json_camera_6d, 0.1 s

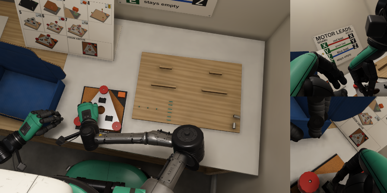R -236 72 1116, -4 14 99, -26 -96 12, 0, tips 12 43 123, 17 54 126, 7 43 67, -10 41 60, -21 40 54. L -330 89 1034, 66 -18 73, -36 77 52, 6, tips 15 -36 124, 24 -57 126, 6 -57 125, -10 -40 66, -21 -39 60. Base. Camera 1146, 0 -31 -95
{"right": {"position": [-0.236, 0.072, 1.116], "rotation": [-0.965, 0.251, -0.074, -0.259, -0.958, 0.122], "gripper": 0.000, "thumb": [0.012, 0.043, 0.123], "index": [0.017, 0.054, 0.126], "middle": [0.007, 0.043, 0.067], "ring": [-0.010, 0.041, 0.060], "little": [-0.021, 0.040, 0.054]}, "left": {"position": [-0.330, 0.089, 1.034], "rotation": [0.659, 0.608, -0.443, -0.363, 0.773, 0.521], "gripper": 0.006, "thumb": [0.015, -0.036, 0.124], "index": [0.024, -0.057, 0.126], "middle": [0.006, -0.057, 0.125], "ring": [-0.010, -0.040, 0.066], "little": [-0.021, -0.039, 0.060]}, "base": [0.000, 0.000, 0.000]}

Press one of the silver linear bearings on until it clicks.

{"right": {"position": [-0.235, 0.074, 1.125], "rotation": [-0.966, 0.247, -0.074, -0.255, -0.959, 0.127], "gripper": 0.000, "thumb": [0.017, 0.067, 0.111], "index": [0.023, 0.028, 0.112], "middle": [0.007, 0.044, 0.067], "ring": [-0.010, 0.041, 0.059], "little": [-0.020, 0.040, 0.055]}, "left": {"position": [-0.330, 0.088, 1.035], "rotation": [0.659, 0.607, -0.444, -0.362, 0.773, 0.520], "gripper": 0.006, "thumb": [0.015, -0.036, 0.124], "index": [0.024, -0.057, 0.126], "middle": [0.006, -0.057, 0.125], "ring": [-0.009, -0.040, 0.066], "little": [-0.021, -0.039, 0.060]}, "base": [0.000, 0.000, 0.000]}
